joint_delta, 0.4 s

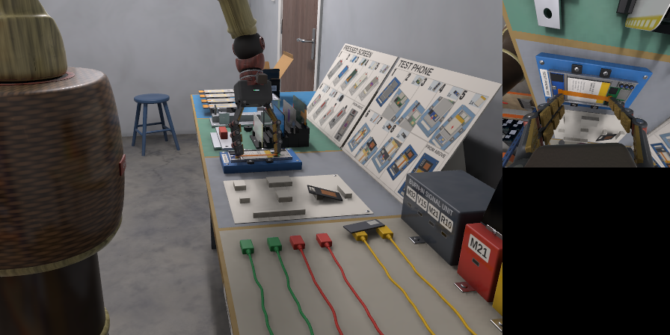R joints -35 36 39 80 -35 42 -39, 512 210 849, 5 -43 -90, 97 23 -6, 94. Torso joints 336. Camera 377 -912 1217, 10 93 -35, 99 -10 0

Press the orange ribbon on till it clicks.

R501486497511506505487511
